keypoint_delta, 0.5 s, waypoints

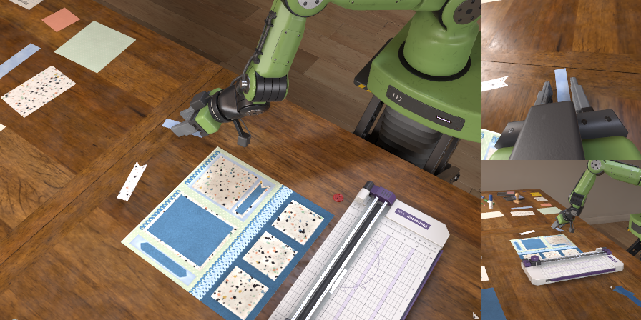R -150 938 849, -71 65 27, 35 0 93, 38. Camera 957, -2 79 62, 100 2 0

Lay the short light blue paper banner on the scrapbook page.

R499501499508502517497502487
